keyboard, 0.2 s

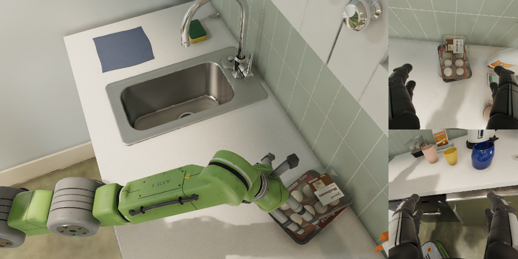R -182 846 -184, 71 55 44, 40 21 -89, 126, tips 18 -74 147, 18 74 147, -18 74 147, -18 -74 147. L 175 734 331, 56 79 25, 42 -1 -91, 126, tips 18 84 140, 18 -84 140, -18 -84 140, -18 84 141. Camera 936, -3 82 57, 100 4 0

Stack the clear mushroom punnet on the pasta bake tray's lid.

L> a3 r3 s2
